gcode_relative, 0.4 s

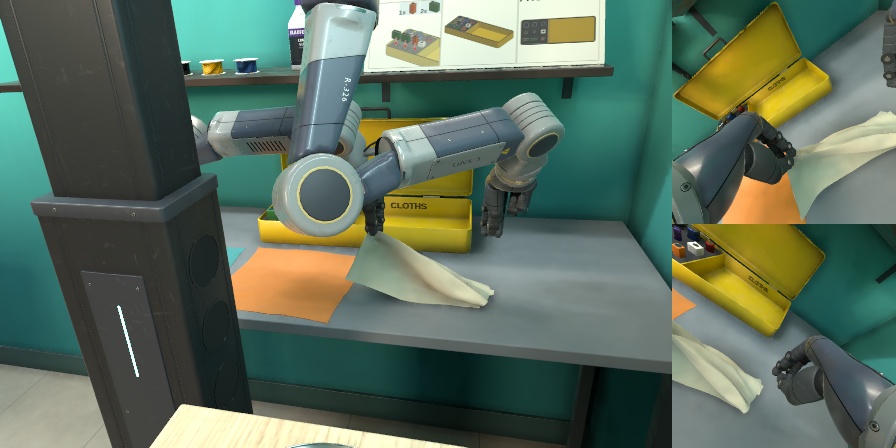R 244 -405 127, 2 7 -100, 100 1 2, 0, tips 17 48 119, 26 55 127, 5 48 121, -10 43 56, -22 41 52. L 236 -203 130, 2 -6 -100, -100 -1 -1, 0, tips 15 -37 123, 24 -46 124, 5 -42 122, -10 -43 56, -22 -42 51. Base. Camera -551 -370 480, 88 27 -39, 26 -96 -6

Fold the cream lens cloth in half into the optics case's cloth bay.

T1 G91 G1 X-12.4 Y2.3 Z-19.6 A0.6 B-0.1 C0.0 S31.1
T1 M100 (thumb) 0.2 -8.2 0.3
T1 M100 (index) -1.2 9.2 -0.3
T1 M100 (middle) 0.0 6.5 0.1
T1 M100 (ring) 0.1 -0.8 4.0
T1 M100 (little) -0.3 -1.4 3.8
